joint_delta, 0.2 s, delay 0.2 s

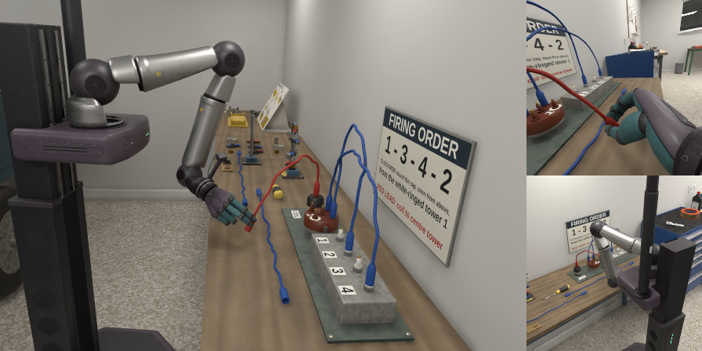R joints -25 79 1 119 62 -82 65, 463 -7 866, 79 -7 -61, 16 -93 32, 11, tips 15 32 124, 23 58 125, 7 58 126, -10 41 57, -22 41 52. Torso joints 797. Base. Camera 524 -989 1329, -3 95 -32, 100 5 5

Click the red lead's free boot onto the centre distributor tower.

R536382456536344544568489t502526490i498487495m499486493r499501499l500500500
